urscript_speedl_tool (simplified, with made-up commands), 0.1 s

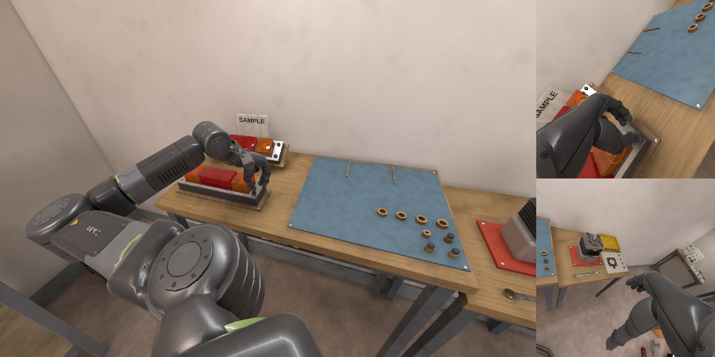R 395 146 3, 0 100 0, 93 0 36, 96, tips 15 -12 123, 21 106 124, 4 106 125, -13 107 122, -28 104 102. L -63 417 521, 0 100 0, -71 0 -71, 17, tips 13 -32 123, 24 -64 125, 6 -64 125, -10 -40 66, -21 -39 59. Base. Head 69 36. Camera 484, -5 60 80, 100 8 0

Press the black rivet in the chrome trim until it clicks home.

right: speedl(in_tool([0.001, -0.003, -0.001, 0.00, 0.00, 0.00]), a=5)
right: rq_move(0)
right: set_thumb([0.000, 0.000, 0.000])
right: set_index([0.000, 0.000, 0.000])
right: set_middle([0.000, 0.000, 0.000])
right: set_ring([0.000, 0.000, 0.000])
right: set_little([0.000, 0.000, 0.000])
left: speedl(in_tool([-0.001, -0.007, -0.042, 0.00, 0.00, 0.00]), a=5)
left: rq_move(198)
left: set_thumb([0.015, 0.017, 0.001])
left: set_index([0.000, 0.000, 0.000])
left: set_middle([0.000, 0.000, 0.000])
left: set_ring([0.000, 0.000, 0.000])
left: set_little([0.000, 0.000, 0.000])
set_base([0.000, 0.000, 0.00])
set_head([0.00, 0.00])
